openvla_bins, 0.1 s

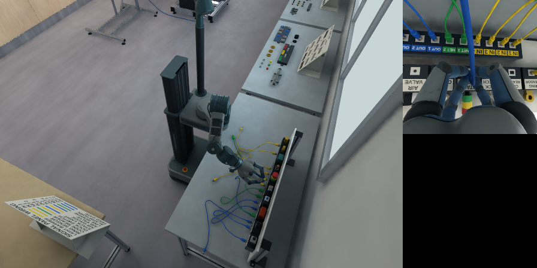R 329 248 1328, 79 54 30, 60 -79 -14, 12, tips 0 -17 156, 15 0 156, 0 14 155, -15 0 156. Base. Camera 1385, -1 -59 -81

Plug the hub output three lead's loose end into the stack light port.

129 128 128 128 128 128 0 128 133 125 121 128 123 128 121 123 134 128 123 128 128 128
